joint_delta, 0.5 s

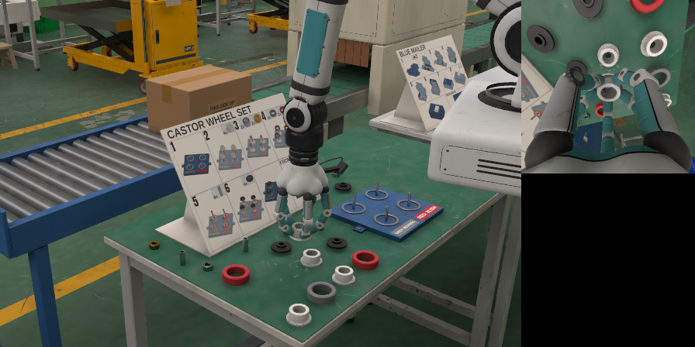R joints 6 50 121 2 9 -99, 457 -42 96, 0 1 -100, 0 100 1, 33, tips 0 -23 146, 23 -8 147, 15 21 147, -15 20 146, -22 -8 146. Torso joints 876. Base. Camera 20 1066 722, 40 -83 -39, -90 -44 1

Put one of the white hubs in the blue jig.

R672511463479527349485t500509495i485506492m491487492r509488492l514505492 B500500500
